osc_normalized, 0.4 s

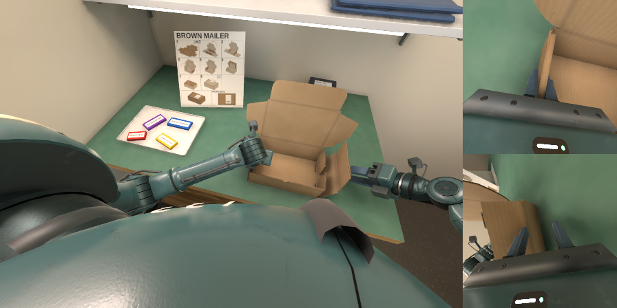R 520 -187 61, 34 72 -61, 11 -67 -73, 49. L 488 115 27, 55 9 -83, 15 -99 -1, 9. Base. Head 24 53. Camera 95 30 569, 54 24 -80, 41 -91 0

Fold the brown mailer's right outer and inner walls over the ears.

[0.010, 0.232, 0.045, 0.054, -0.059, -0.077, 0.14, 0.000, 0.000, 0.000, 0.000, 0.000, 0.000, 0.90, 0.000, 0.000, 0.000, 0.000, 0.000]
